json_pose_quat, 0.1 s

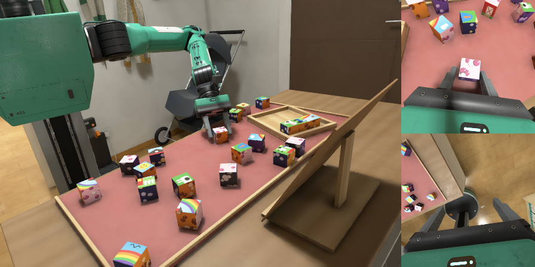R 514 -199 331, 0 0 -100, 0 -100 0, 110. L 393 454 31, 66 -18 -73, -27 -96 0, 52. Base. Camera 1077 73 385, -83 38 -41, 46 88 -11
{"right": {"position": [0.514, -0.199, 0.331], "rotation": [0.001, 1.000, 0.000, -0.001], "gripper": 0.110}, "left": {"position": [0.393, 0.454, 0.031], "rotation": [0.047, 0.922, -0.125, 0.364], "gripper": 0.052}, "base": [0.000, 0.000, 0.000]}

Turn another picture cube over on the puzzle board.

{"right": {"position": [0.515, -0.199, 0.330]}, "left": {"position": [0.399, 0.453, 0.035], "rotation": [0.027, 0.962, -0.130, 0.239]}}
